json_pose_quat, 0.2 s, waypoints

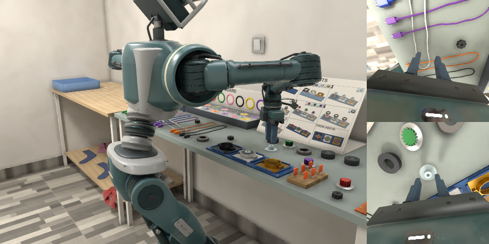R 451 -90 49, 0 0 -100, -24 -97 0, 35. L 279 404 89, -1 0 -100, 97 -25 -1, 35. Base. Camera -372 -1037 456, 41 87 -26, 90 -43 -3
{"right": {"position": [0.451, -0.090, 0.049], "rotation": [0.000, 0.993, -0.121, -0.001], "gripper": 0.035}, "left": {"position": [0.279, 0.404, 0.089], "rotation": [0.003, -0.790, -0.613, 0.002], "gripper": 0.035}, "base": [0.000, 0.000, 0.000]}

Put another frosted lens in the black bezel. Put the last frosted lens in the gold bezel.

{"right": {"position": [0.452, -0.090, 0.046], "rotation": [0.000, 0.993, -0.121, 0.002]}, "left": {"position": [0.277, 0.457, 0.087], "rotation": [0.004, -0.790, -0.613, 0.001]}}
